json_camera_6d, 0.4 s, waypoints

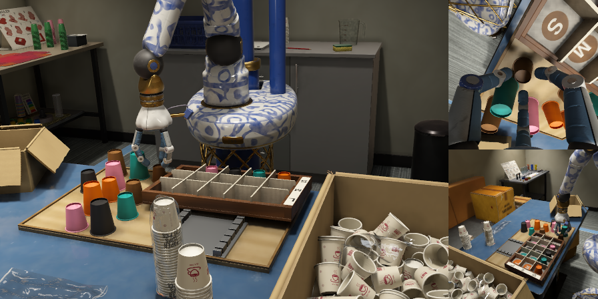R -174 26 1343, 5 94 34, -30 34 -89, 40, tips 0 -28 147, 24 14 147, -25 14 147. Base. Camera 546, -4 -94 -34
{"arm": {"position": [-0.174, 0.026, 1.343], "rotation": [0.954, 0.060, -0.295, -0.297, 0.337, -0.893], "gripper": 0.040, "thumb": [0.000, -0.028, 0.147], "index": [0.024, 0.014, 0.147], "middle": [-0.025, 0.014, 0.147]}, "base": [0.000, 0.000, 0.000]}

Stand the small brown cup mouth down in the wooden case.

{"arm": {"position": [-0.173, 0.038, 1.348], "rotation": [0.953, 0.060, -0.296, -0.298, 0.337, -0.893], "gripper": 0.024, "thumb": [0.000, -0.019, 0.147], "index": [0.017, 0.010, 0.147], "middle": [-0.017, 0.010, 0.147]}, "base": [0.000, 0.000, 0.000]}
